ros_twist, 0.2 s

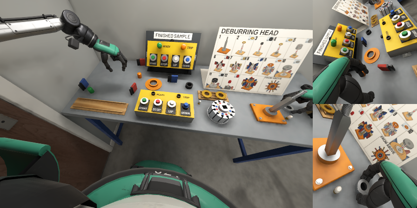R 498 -596 16, 0 1 -100, 86 50 1, 35, tips 14 21 125, 24 70 126, 7 71 126, -10 41 66, -21 40 59. L 538 282 134, -1 1 -100, -37 93 1, 46, tips 15 -16 124, 24 -77 126, 6 -77 126, -10 -40 66, -21 -39 60. Base. Head 9 49. Camera 121 11 464, 56 10 -82, 15 -99 -2

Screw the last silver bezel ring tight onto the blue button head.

right_twist: {linear: {x: 0.000, y: 0.000, z: 0.000}, angular: {x: 0.00, y: 0.00, z: 0.00}}
right_gripper: {position: 0.017}
right_thumb: {thumb_x: 0.010, thumb_y: 0.082, thumb_z: -0.015}
right_index: {index_x: -0.005, index_y: -0.036, index_z: -0.009}
right_middle: {middle_x: 0.000, middle_y: -0.015, middle_z: -0.010}
right_ring: {ring_x: 0.000, ring_y: 0.002, ring_z: -0.012}
right_little: {little_x: -0.001, little_y: 0.001, little_z: -0.007}
left_twist: {linear: {x: 0.000, y: 0.000, z: 0.000}, angular: {x: 0.00, y: 0.00, z: 0.00}}
left_gripper: {position: 0.046}
left_thumb: {thumb_x: 0.000, thumb_y: 0.000, thumb_z: 0.000}
left_index: {index_x: 0.000, index_y: 0.000, index_z: 0.000}
left_middle: {middle_x: 0.000, middle_y: 0.000, middle_z: 0.000}
left_ring: {ring_x: 0.000, ring_y: 0.000, ring_z: 0.000}
left_little: {little_x: 0.000, little_y: 0.000, little_z: 0.000}
cmd_vel: {linear: {x: 0.000, y: 0.000}, angular: {z: 0.00}}
head: {pan: 0.00, tilt: 0.00}
